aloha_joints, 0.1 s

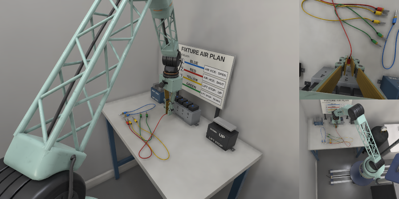R joints 57 45 100 0 35 32, 463 -674 910, 0 0 -100, 100 2 0, 13. Torso joints 155. Camera -235 -86 1485, 74 -47 -48, -54 -84 0
[1.000, 0.791, 1.739, 0.000, 0.610, 0.555, 0.07, 0.155]

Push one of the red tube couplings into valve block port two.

[0.999, 0.797, 1.737, -0.018, 0.593, 0.597, 0.04, 0.155]
